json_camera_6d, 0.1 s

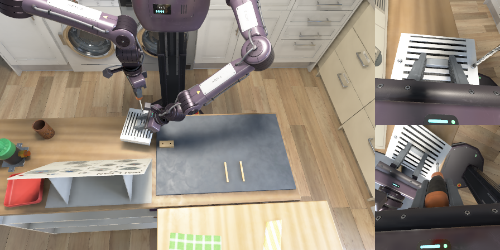R -200 -134 939, -5 49 87, -48 -78 41, 29. L -212 -9 1023, -79 19 58, 15 -86 48, 39. Base. Camera 1000, 4 -49 -87
{"right": {"position": [-0.200, -0.134, 0.939], "rotation": [-0.875, 0.402, -0.271, -0.483, -0.775, 0.408], "gripper": 0.029}, "left": {"position": [-0.212, -0.009, 1.023], "rotation": [-0.594, -0.472, -0.651, 0.154, -0.861, 0.484], "gripper": 0.039}, "base": [0.000, 0.000, 0.000]}

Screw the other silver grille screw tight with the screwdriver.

{"right": {"position": [-0.200, -0.134, 0.941], "rotation": [-0.998, 0.014, -0.060, -0.041, -0.875, 0.483], "gripper": 0.000}, "left": {"position": [-0.212, -0.008, 1.026], "rotation": [-0.599, -0.472, -0.647, 0.152, -0.860, 0.487], "gripper": 0.030}, "base": [0.000, 0.000, 0.000]}
